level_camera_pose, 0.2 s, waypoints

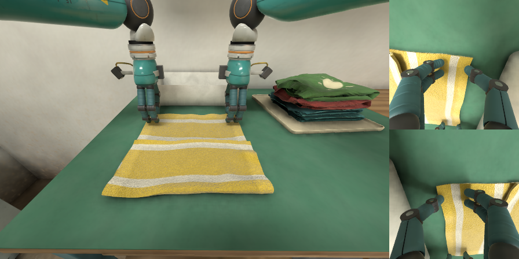R 108 190 350, 0 100 -2, 1 -2 -100, 38, tips 0 -28 146, 12 27 147, -12 27 146. L -121 189 348, 0 100 -3, -1 3 100, 38, tips 0 28 146, 12 -27 147, -12 -27 147. Base. Head 0 36. Camera 216, 0 58 81, 100 0 0
R527547337500600498501498400038t500500500i500500500m500500500 L470547337500600497499503600038t500500500i500500500m500500500 B500500500 E500500

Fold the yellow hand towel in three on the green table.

R527549337500600497501497400038m500501501 L470548337500600496499504600039
